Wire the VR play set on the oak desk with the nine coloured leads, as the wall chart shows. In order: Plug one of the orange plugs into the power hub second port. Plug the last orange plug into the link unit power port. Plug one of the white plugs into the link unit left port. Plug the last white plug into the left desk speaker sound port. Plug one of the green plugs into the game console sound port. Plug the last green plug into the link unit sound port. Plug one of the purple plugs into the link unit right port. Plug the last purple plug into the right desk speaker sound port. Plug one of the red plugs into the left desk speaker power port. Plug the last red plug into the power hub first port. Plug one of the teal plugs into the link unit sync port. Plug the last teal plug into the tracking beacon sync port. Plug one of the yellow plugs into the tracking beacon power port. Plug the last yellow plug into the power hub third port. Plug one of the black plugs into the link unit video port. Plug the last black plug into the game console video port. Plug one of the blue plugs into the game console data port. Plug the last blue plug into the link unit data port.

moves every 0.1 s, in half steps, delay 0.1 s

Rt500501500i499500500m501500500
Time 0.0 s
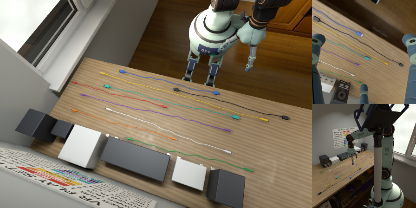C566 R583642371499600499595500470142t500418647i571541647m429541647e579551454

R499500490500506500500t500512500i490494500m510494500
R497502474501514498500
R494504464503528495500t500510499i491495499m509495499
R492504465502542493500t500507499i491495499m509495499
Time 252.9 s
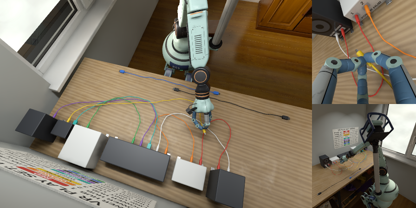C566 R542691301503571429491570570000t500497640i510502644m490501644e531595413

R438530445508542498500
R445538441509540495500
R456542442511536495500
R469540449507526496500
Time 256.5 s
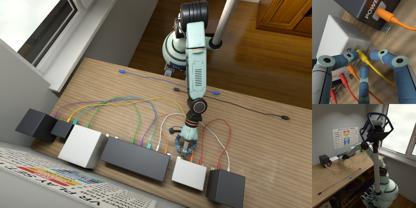C566 R523706278477563426517578561025t500480646i518511647m481511647e532611391

R508508512465502510500i498498499m502499499
R508508512463500511500t500504499i493496497m507496497
R507508510469500509500t500504501i496498500m505497500
R504506507482500503500t500504501i497499501
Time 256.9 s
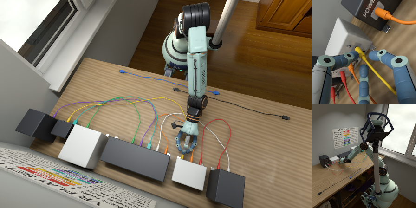C566 R524707281473542413512591540017t500482646i514508645m486508646e533614389

Rt500500501i501501500m500500501
Rt500510496i488493494m512493494
Rt500506500i496498500m505497500
Ri499499502
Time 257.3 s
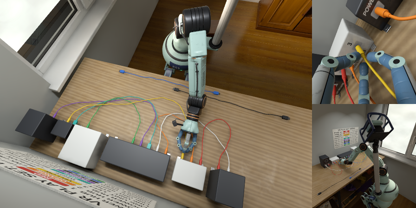C566 R525707281473537411511593536004t500489645i509505644m492504645e533614388

Rt500502502i499500503m502500502
Rt500504500i497498501m504498500
Rt500506500i495497500m505497500
Rt500501499i494497499m506497499
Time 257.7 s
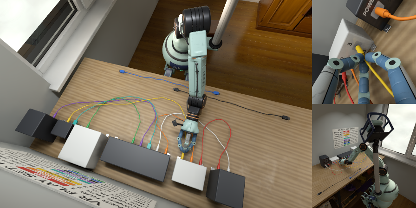C566 R525707282473537411511593536002t500492647i509505648m492505647e533614388

Rt500500499i493496499m506496499
Rt500509496i489494494m510494494
hold
Rt500508497
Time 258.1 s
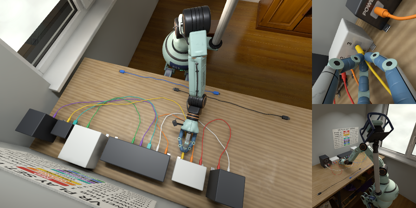C566 R525707282473537411511593536000t500494647i508504649m493504648e533614388

R499500496
Rm510493494
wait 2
R498496494
R499492490501502502500
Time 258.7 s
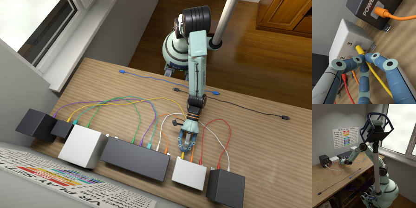C566 R525707282473537411511593536000t500496646i508505648m493505648e533614388

R496492487
R493494481
R490496478
R491498477
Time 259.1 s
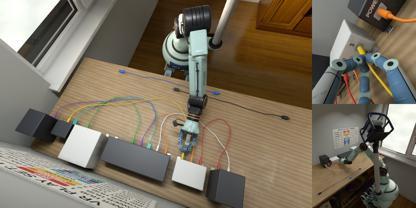C566 R525706280472538412511593536000t500497646i508506648m493506648e533614388

R492498479
R491498477
hold
R490500480
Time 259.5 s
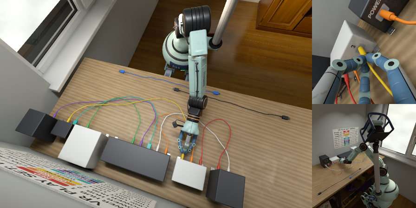C566 R525705279472538412511592537000t500498645i508507648m493507648e533614388

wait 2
R494500487
R496500493t500498499i495495496m504495496
R497500497t500489501i504500498m495500498
R498498499t500484501i509503499m490504499
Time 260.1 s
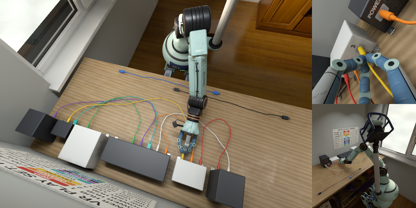C566 R525705280472538412511593536000t500496645i508506647m493506647e533614388

R499496502t500485502i509504500m490504500
R501492510m492504500
R507478523499504498500t500497500m497502500
R512468536501512498500
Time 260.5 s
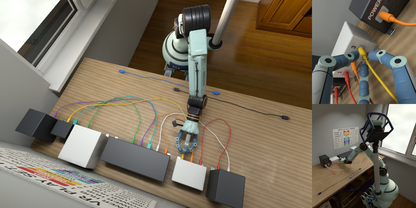C566 R524704281472537412511593536024t500480647i517510647m483510646e534612390

R517460553503526495500
R519460567504540491500
R521466588505552488500
R520474605509560487500t500497500i502501500m497501500
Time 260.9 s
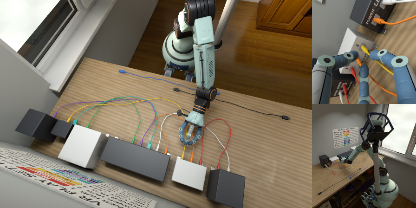C566 R528696294455540420524591533025t500480647i518510647m483511646e539604399

R521484615511566487500
R519492617509566487500
R517496616509566487500
R514498615509566487500
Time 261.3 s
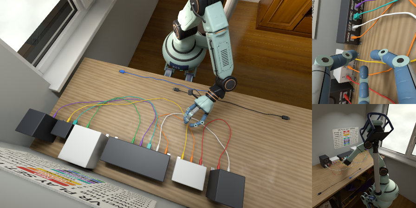C566 R531693319430550450546586521030t500477647i519511647m480511646e544601405

R514498615509566487500
R514498615511566487500
R512502615510568485500
R509510610508566485500
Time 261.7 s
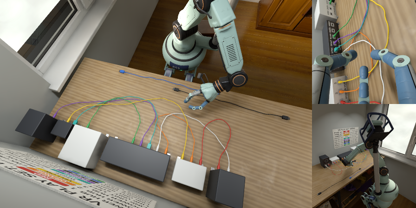C566 R533693345421560489560580500030t500477647i520511647m480512646e545599407

R504530593507560488500
R498548571507552490500
R491554542507532494500
R490552522503514497500
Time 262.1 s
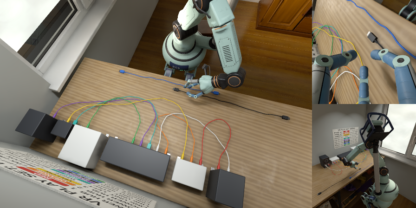C566 R534700364428566522563575479030t500477647i520511647m480512646e545601404

R495532510
hold
hold
hold
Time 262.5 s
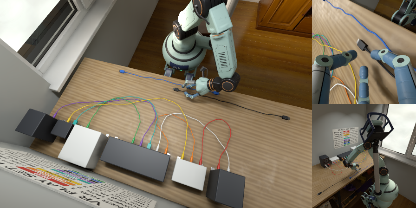C566 R533706366430567525563575478030t500477647i520511647m480512646e545602403

R488502503
R475502507500498500500
R464504512
R463508515500498500500
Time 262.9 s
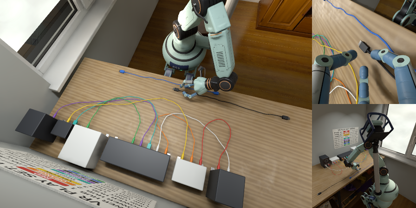C566 R528706367429567524563575478030t500477647i520511647m480512646e543601404

R464514512
R470516511499498498500
R477520509
R487522504
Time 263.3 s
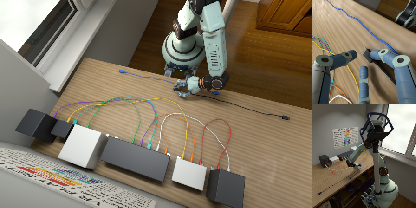C566 R522710370430567523564574479030t500477647i520511647m480512646e541600404

R494520502
R498514501
hold
hold
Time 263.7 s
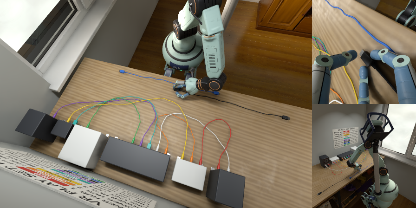C566 R521713370430567523564574479029t500477647i520510646m480510646e541602403

R500502500
Ri501502500m500501501
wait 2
R500504500t500505500i496499500m504499500
hold
Rt500505500m505499500
Rt500501500i499501500m501501500
Rt500506497i492497496m508497496
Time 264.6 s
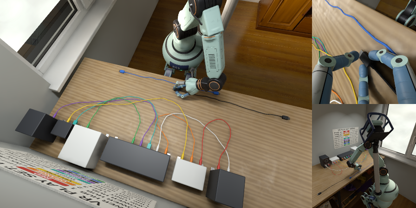C566 R521713370430567523564574479021t500482647i517508646m484508646e541602402

Rt500512494i484492491m516492491
Rt500517491i477488486m523488486
Rt500514492i476489485m524489485
Rt500505498i480494489m520494489
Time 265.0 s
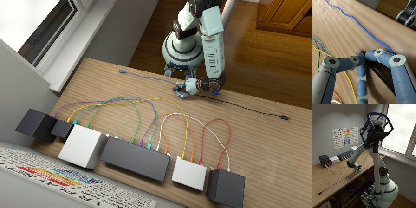C566 R521713370430567523564574479007t500495640i515503644m486503644e541602402

Rt500501500i482496491m518496491
Rt500500501
R500496500t500499501i483497492m517497492
R500492500t500502499i480495489m520495489
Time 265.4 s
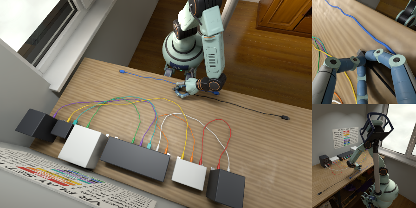C566 R521713370430567523564574479008t500495641i515503644m485503644e541602402

R500492500t500511493i470489479m530489479
R500492500t500513491i467488475m533488475
R500488500m533488474
R500484500i467488475
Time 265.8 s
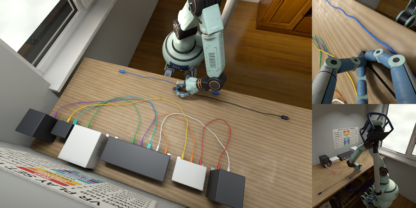C566 R521711370430567523564574479005t500497639i514503644m486502644e541601404

R500480500t500510493
R500478500i467489474m533489474
R500478500
R500478500i466489474
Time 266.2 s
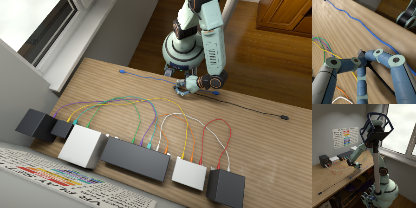C566 R521706370430567523564574479005t500497639i514503644m486502644e540599407

R500486500m534489474
Rt500509494
hold
hold
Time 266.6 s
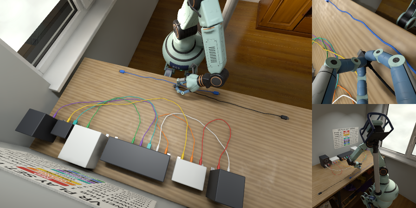C566 R521705370430567523564574479005t500497639i514503644m486502644e539598408

R496478499493500498500i466490474m534490473
R493456496488496493500
R486450494483488486500
R478450490480480483500i465490473m535490473
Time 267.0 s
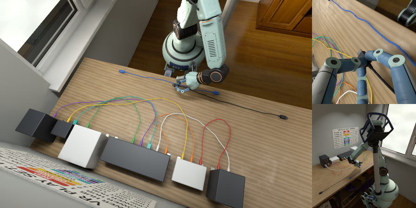C566 R519698369433573515569568476005t500497639i514503644m486502644e535593417

R461450480478474481500t500508495
R445450468476470482500
R429454456477466486500
R417462449479462493500
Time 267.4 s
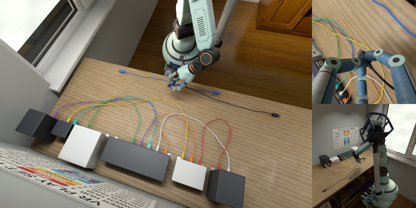C566 R508687362443581488581555482005t500497639i514503644m486502644e528586438

R411472442484460501500t500507495m535490472
R408480441489458505500
R408490441495458510500t500507496i464490472
R406496442496456514500m536490472
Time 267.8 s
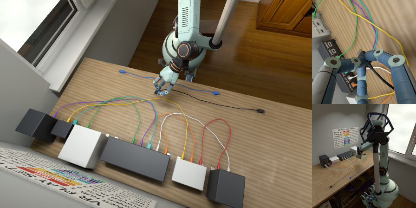C566 R489683349448578466583556503005t500497639i514503644m486502644e529586442

R409502443499456517500
R414508446501458516500t500506496
R416514445501458516500m536490471
R419520449503458518500
